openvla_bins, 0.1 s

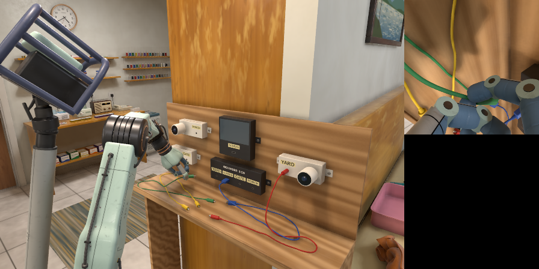R -66 185 1112, 52 78 33, 85 -49 -19, 14, tips 0 28 101, 8 0 129, -8 0 130. Base. Camera 1393, -3 -96 -27

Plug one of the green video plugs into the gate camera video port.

121 124 132 133 114 127 25 128 128 128 128 128 128 128 128 128 128 128 128
